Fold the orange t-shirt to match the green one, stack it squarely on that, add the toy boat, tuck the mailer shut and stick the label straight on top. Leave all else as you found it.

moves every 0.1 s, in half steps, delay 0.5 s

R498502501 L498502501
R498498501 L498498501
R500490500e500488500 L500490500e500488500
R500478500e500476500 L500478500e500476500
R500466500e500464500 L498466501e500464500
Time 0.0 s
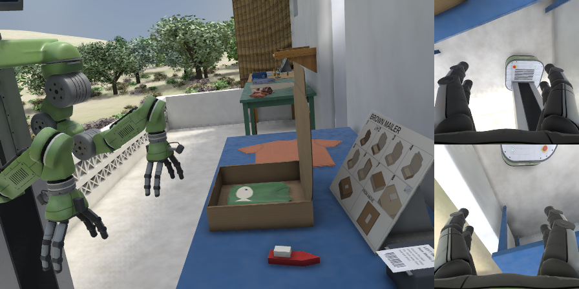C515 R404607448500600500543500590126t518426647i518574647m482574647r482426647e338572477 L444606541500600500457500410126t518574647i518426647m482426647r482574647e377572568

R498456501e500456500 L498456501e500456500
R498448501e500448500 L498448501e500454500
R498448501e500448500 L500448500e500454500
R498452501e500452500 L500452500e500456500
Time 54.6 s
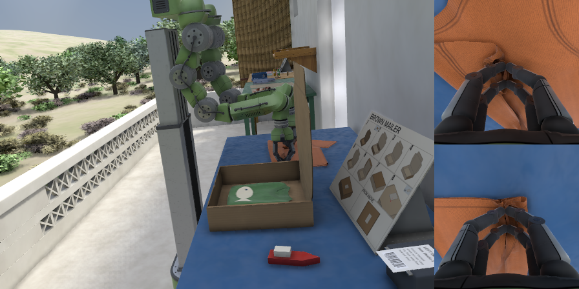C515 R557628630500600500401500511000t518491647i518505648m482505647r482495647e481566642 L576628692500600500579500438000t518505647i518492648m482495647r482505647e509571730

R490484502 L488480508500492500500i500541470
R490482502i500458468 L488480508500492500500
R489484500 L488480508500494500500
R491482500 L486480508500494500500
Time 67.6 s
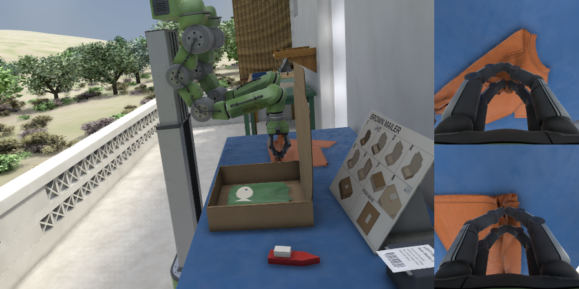C515 R553620630500600500401500511000t518491647i518505648m482505647r482496647e477565642 L561612707500600500566500575000t519500646i518491647m482493648r482508648e494568739

L478472501500510500500
L485480500501508502500
hold
L498498501
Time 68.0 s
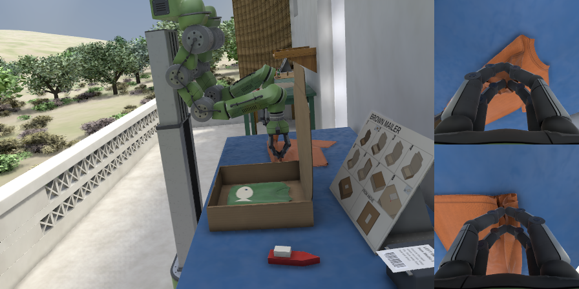C515 R553620630500600500401500511000t518491647i518505648m482505647r482496647e477565642 L555604707500600500573500568000t519500646i518491647m482493648r482508648e490565741

hold
hold
hold
hold
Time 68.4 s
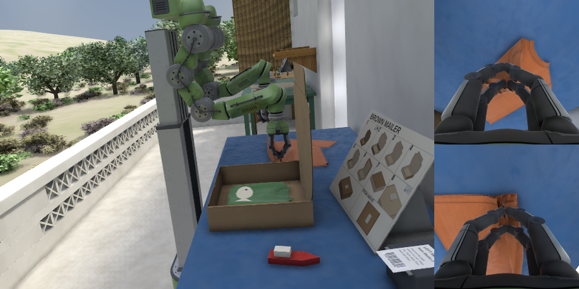C515 R553620630500600500401500511000t518491647i518505648m482505647r482496647e478566642 L551598707500600500578500563000t519500646i518491647m482493648r482508648e487560743

hold
R494500501e500502500 L494506501e490494507
R487498501 L485508500
R481496502 L477512502499498498500
R477496502 L469516503
R475496502 L467516504500496500500
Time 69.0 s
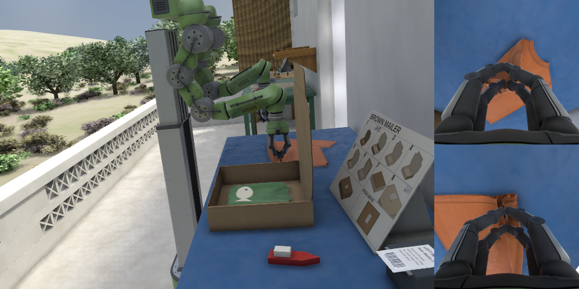C515 R553620630500600500401500511000t518491647i518505648m482505647r482496647e478566642 L551598707500600500578500563000t519500646i518491647m482493648r482508648e488559743

R473496503 L466516502
R475496502 L468516501500496500500
R475498502 L469518503
R477502503 L468516501498498501500
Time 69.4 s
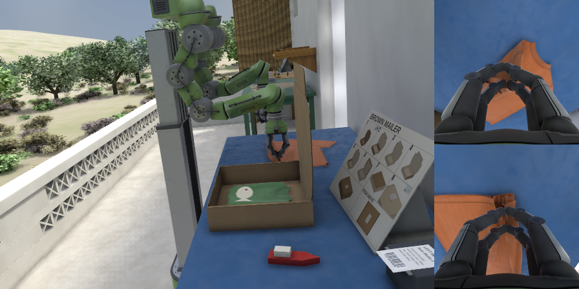C515 R551619630500600500401500511000t518491647i518505648m482505647r482496647e475566643 L549599707500600500578500563000t519500646i518491647m482493648r482508648e485559744

R477506503 L468518501498498501500
R477512502 L469520503500496500500
R478516501 L471522504
R479518503 L471522504501498502500
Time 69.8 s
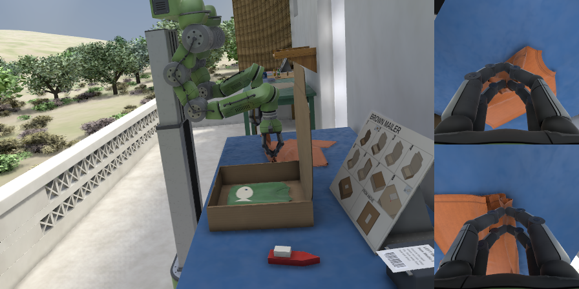C515 R545618631500600500401500511000t518491647i518505648m482505647r482496647e470565644 L542602708500600500576500565000t519500646i518491647m482493648r482508648e479559749

R477518503 L473524503
R477516503 L473524503500498500500
R479516503 L472524501
R478516501 L472524501500498500500e488508523
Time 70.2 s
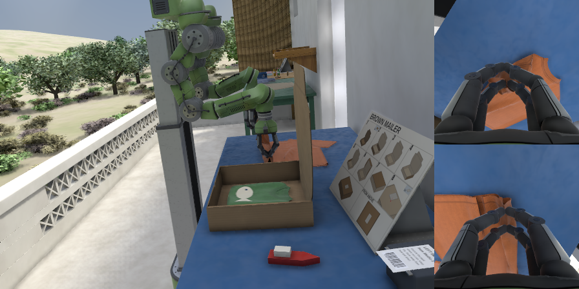C515 R541619631500600500401500511000t518491647i518505648m482505647r482496647e465564645 L535606709500600500575500567000t519500646i518491647m482493648r482508648e474559753

R479516503e480492504 L473526503500496500500e488514523
R479516503 L476526504
R479516503 L477526502
R479518503 L477530502
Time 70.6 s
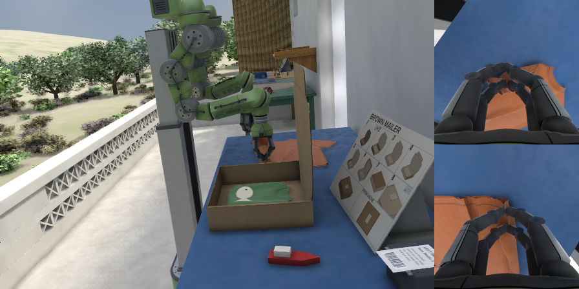C515 R536622632500600500401500511000t518491647i518505648m482505647r482496647e460564646 L529610709500600500574500568000t519500646i518491647m482493648r482508648e471559758

R478518501 L478530501
R483514501 L484524503
R487510501 L487518501
R494506501
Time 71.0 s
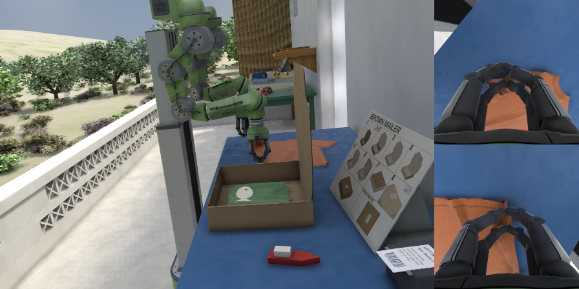C515 R532625632500600500401500511000t518491647i518505648m482505647r482496647e456563646 L523615710500600500572500569000t519500646i518491647m482493648r482508648e469561763

hold
hold
hold
hold
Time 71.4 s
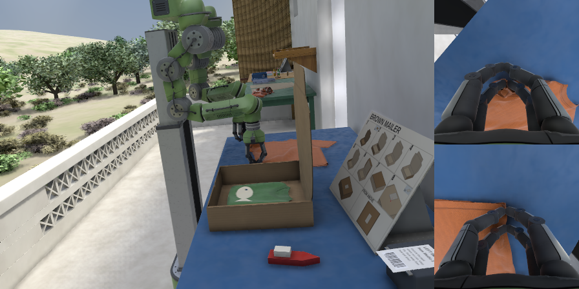C515 R527628633500600500401500511000t518491647i518505648m482505647r482496647e452562647 L519621710500600500572500569000t519500646i518491647m482493648r482508648e468561768

hold
L502502499
hold
hold
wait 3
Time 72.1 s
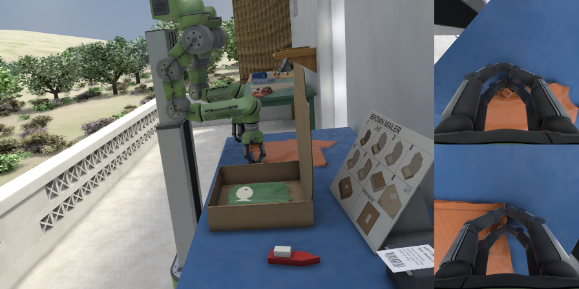C515 R527628633500600500401500511000t518491647i518505648m482505647r482496647e451562648 L518622710500600500572500569000t519500646i518491647m482493648r482508648e468561768

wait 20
Rt500530482m500462472
Rt500522487i500467477m500470480r500531479
Rt500506495i500491492m500492494r500508493
Rt500492499i500511498m500511499r500489499
Rt500490500i500514499m500514500r500486500
Rt500488501i500516500
Rt500495501i500508501
Rt500499500r500497500
hold
Rt500501500i500499500
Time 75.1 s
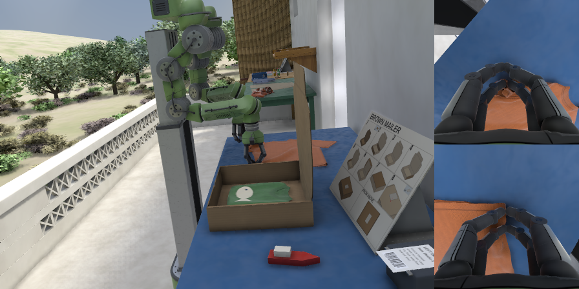C515 R527628633500600500401500511000t518490645i518506646m482506645r482494646e451562648 L518622710500600500572500569000t519500646i518491647m482493648r482508648e468561768

hold
R500500500
R500496500
R502492499
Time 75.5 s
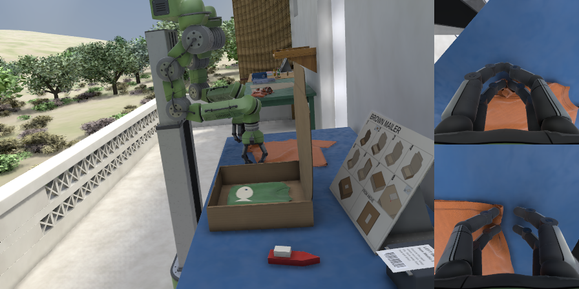C515 R527628633500600500401500511023t518481647i518519647m482519647r482481647e451562648 L518622710500600500572500569000t519500646i518491647m482493648r482508648e468561768

R503488501
R504486500
R505488502e505508498
R505488502e505508498
R505486502e505502498
R505486502e506496499
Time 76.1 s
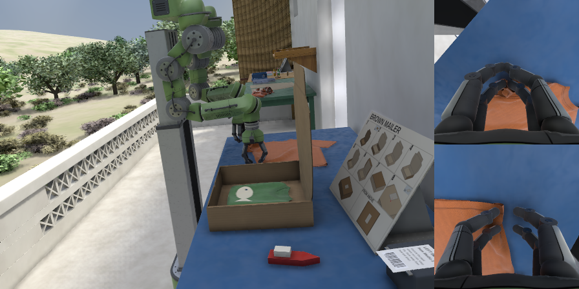C515 R527627633500600500401500511022t518481647i518519647m482519647r482481647e451562648 L518622710500600500572500569000t519500646i518491647m482493648r482508648e468561768

R504488500e506498499
R503488501e506498499
R504488500e505498498
R503490503e505498498
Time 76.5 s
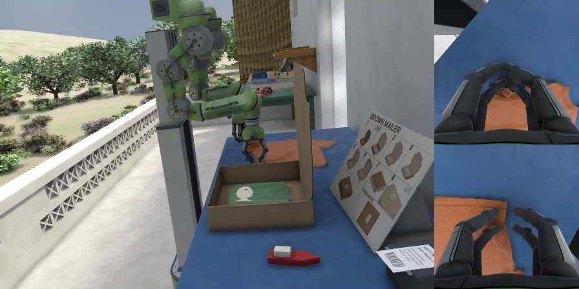C515 R528623633500600500401500511022t518481647i518519647m482519647r482481647e452563647 L518622710500600500572500569000t519500646i518491647m482493648r482508648e468561768

R503494501e504500498
R502498499e503502501
hold
hold
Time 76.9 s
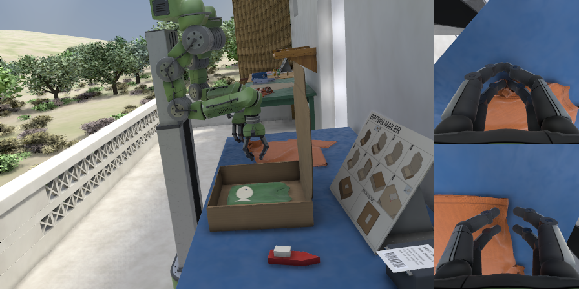C515 R529620634500600500401500511022t518481647i518519647m482519647r482481647e453562647 L518622710500600500572500569000t519500646i518491647m482493648r482508648e468561768

hold
hold
hold
hold
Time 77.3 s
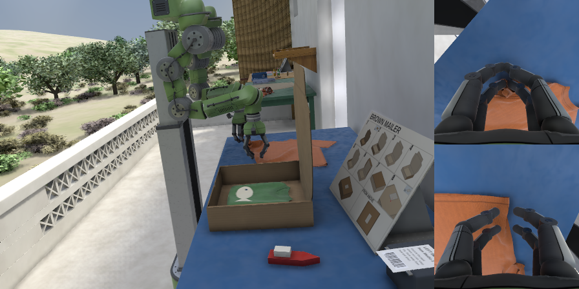C515 R529619634500600500401500511022t518481647i518519647m482519647r482481647e454562646 L518622710500600500572500569000t519500646i518491647m482493648r482508648e468561768

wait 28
R502502505500498500500t500496500i500504500m500504500r500496500
R506504513t500490500i500510500m500510500r500490500
R510506522500496500500t500485500i500515500m500515500r500485500
R514508527500494500500t500483500i500517500m500518500r500482500
R515508528t500485500i500516500m500516500r500484500
R514508527502496499500
R514506527502494499500
R515506528500494500500
